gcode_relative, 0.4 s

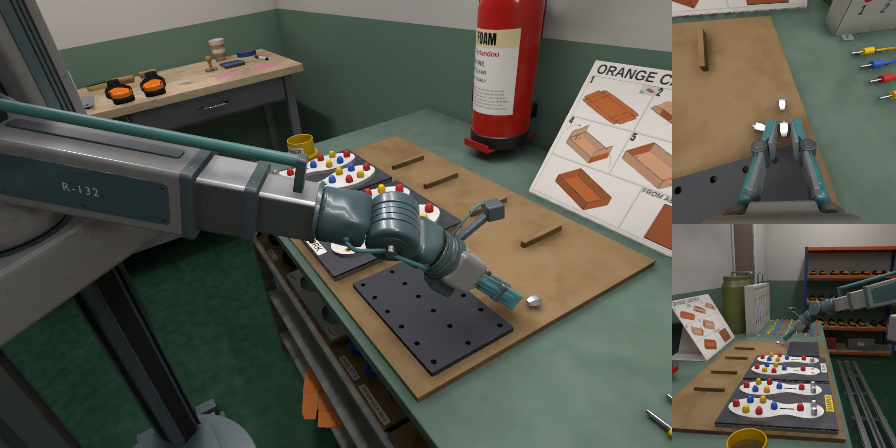R 684 315 57, 59 42 -68, 66 -74 11, 17. Base. Camera 740 -208 525, -46 70 -54, 87 47 -12

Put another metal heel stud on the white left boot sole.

G91 G1 X-81.5 Y12.9 Z17.5 A-25.7 B1.0 C23.3 S0.0
